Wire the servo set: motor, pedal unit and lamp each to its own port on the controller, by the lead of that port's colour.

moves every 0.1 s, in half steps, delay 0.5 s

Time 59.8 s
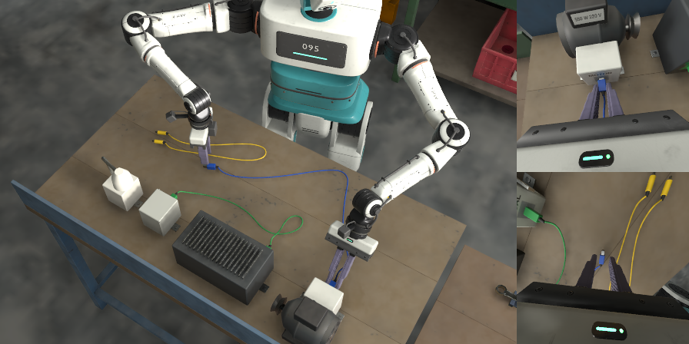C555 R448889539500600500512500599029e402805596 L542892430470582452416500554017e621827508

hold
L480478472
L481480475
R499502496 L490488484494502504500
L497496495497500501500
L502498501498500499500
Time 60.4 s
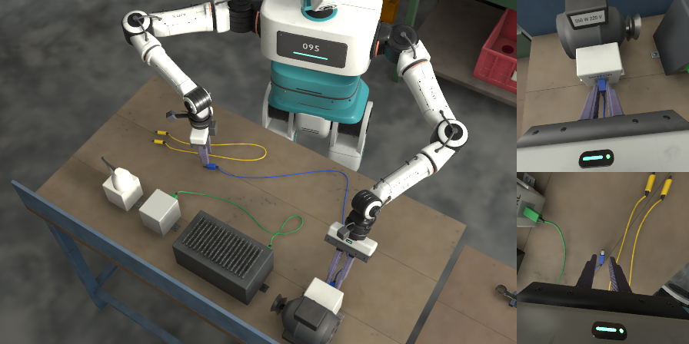C555 R449889539500600500512500599029e402805596 L541892429470582452416500553017e620827507

L503498503
L503498505499500502500
hold
hold
R499512502 L501498503
R499522502 L500498500
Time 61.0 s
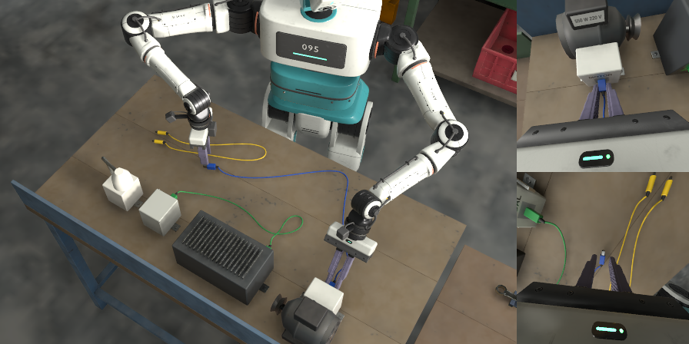C555 R448889539500600500512500599029e402805596 L541892429470582452416501554017e620827507

R499528502
R499528502499498502500
R500530500
R500532500
R500526500
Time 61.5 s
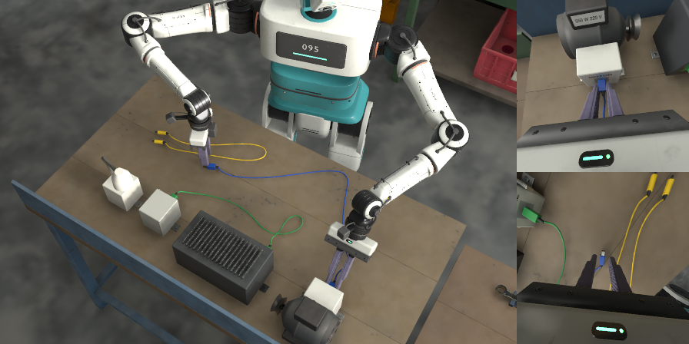C555 R448891539500600500512500599029e402806595 L541892429469582452416500553017e621827508

R502516501
R500508500
hold
hold
R499498502500500500470 L500498500500500500513
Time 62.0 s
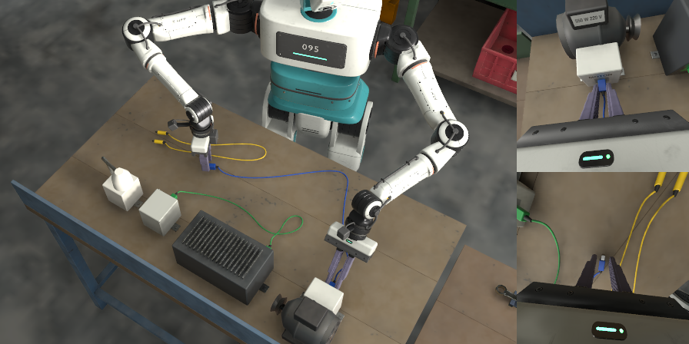C555 R448899539499600500511500599029e402809594 L541892429469582452416500554017e621827508

hold
hold
hold
hold
hold
hold
